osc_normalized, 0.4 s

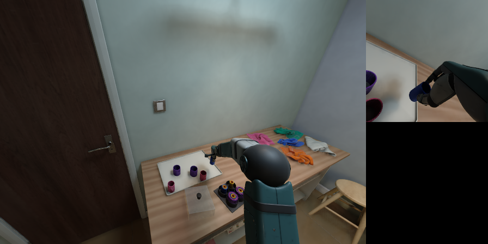R 699 -5 924, 15 0 -99, 99 -4 15, 17, tips 15 25 124, 15 69 125, 7 45 63. Base. Camera 32 177 1530, 90 4 -44, 4 -100 0

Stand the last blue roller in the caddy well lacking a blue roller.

[-0.445, -0.358, -0.001, 0.001, 0.001, -0.164, 0.96, 0.000, 0.000, 0.000, 0.000, 0.000, 0.000, 0.000, 0.000, 0.000, 0.000, 0.000, 0.000]
